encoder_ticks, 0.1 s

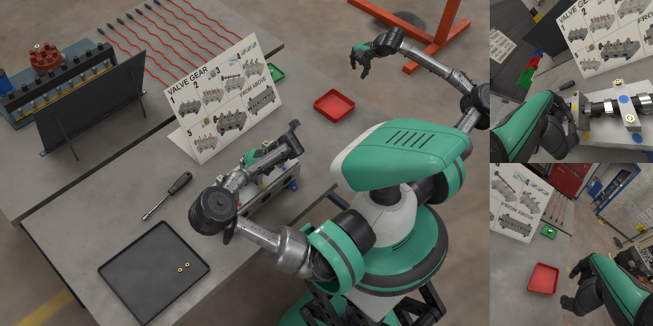R joints 122 87 -88 114 -103 86 -140, 472 -400 252, -1 0 -100, 97 -26 -1, 22, tips 15 21 124, 16 72 125, 6 44 74, -10 40 66, -21 39 60. L joints 131 37 -109 128 79 -91 116, 427 94 157, -1 0 -100, -88 -48 1, 1, tips 18 -35 106, 19 -56 108, 6 -45 63, -10 -43 56, -22 -42 51. Torso joints 227. Base. Camera -256 697 1404, 47 -38 -80, -65 -76 -2
3438,3034,1048,3343,881,3022,459,22,15,21,124,16,72,125,6,44,74,-10,40,66,-21,39,60,3542,2465,803,3501,2942,1008,3373,1,18,-35,106,19,-56,108,6,-45,63,-10,-43,56,-22,-42,51,227,0,0,2048

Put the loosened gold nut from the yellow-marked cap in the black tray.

3438,3036,1048,3343,882,3021,457,22,15,21,124,16,73,125,6,44,74,-10,40,66,-21,39,60,3539,2364,800,3410,3053,903,3589,0,19,-39,104,20,-49,104,6,-44,64,-10,-43,56,-22,-42,51,227,0,0,2048
